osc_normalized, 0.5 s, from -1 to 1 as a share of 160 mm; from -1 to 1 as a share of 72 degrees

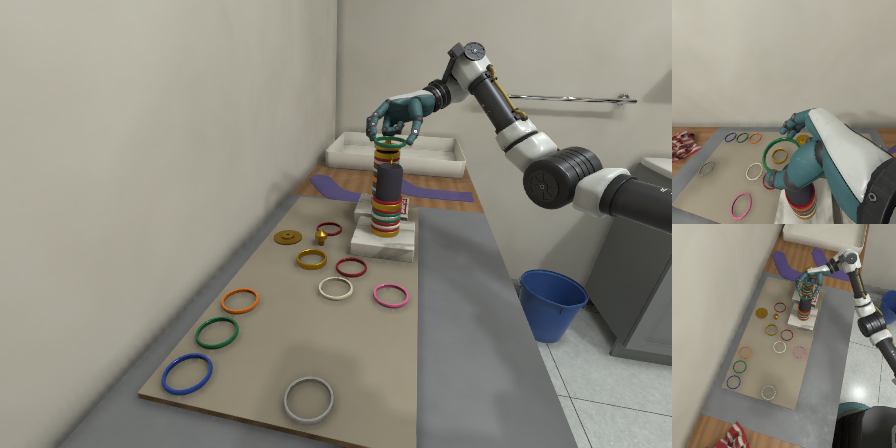R 556 -556 280, 20 75 -63, 98 -18 10, 63, tips 16 8 124, 24 85 126, 6 86 125, -10 41 62, -21 40 56. Base. Camera 577 180 438, 11 -88 -45, -99 -14 2

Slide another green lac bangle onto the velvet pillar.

[-0.018, -0.040, -0.071, 0.004, -0.001, -0.012, 0.01, 0.000, 0.000, 0.000, 0.000, 0.000, 0.000, 0.000, 0.000, 0.000, 0.000, 0.000, 0.000, 0.000, 0.000, 0.000, 0.000, 0.000, 0.000]
